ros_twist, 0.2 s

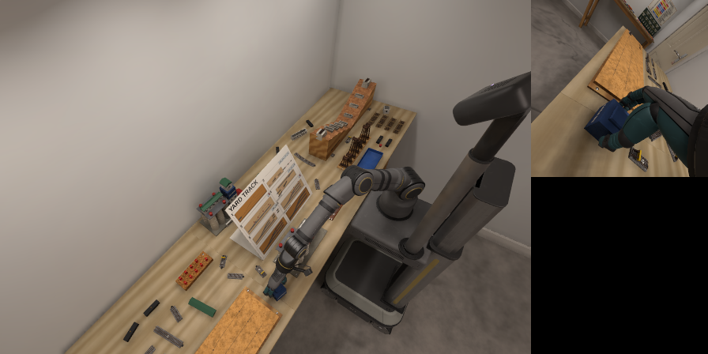R 287 570 41, 0 0 -100, 25 97 0, 55, tips 13 5 105, 17 73 105, 3 72 105. Base. Camera 54 818 1091, 44 -49 -76, -80 -59 -8

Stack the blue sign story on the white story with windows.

twist: {linear: {x: -0.003, y: -0.002, z: 0.000}, angular: {x: 0.00, y: 0.00, z: 0.00}}
gripper: {position: 0.047}
thumb: {thumb_x: 0.000, thumb_y: 0.007, thumb_z: 0.000}
index: {index_x: 0.000, index_y: -0.007, index_z: 0.000}
middle: {middle_x: 0.000, middle_y: -0.013, middle_z: 0.000}
cmd_vel: {linear: {x: 0.000, y: 0.000}, angular: {z: 0.00}}
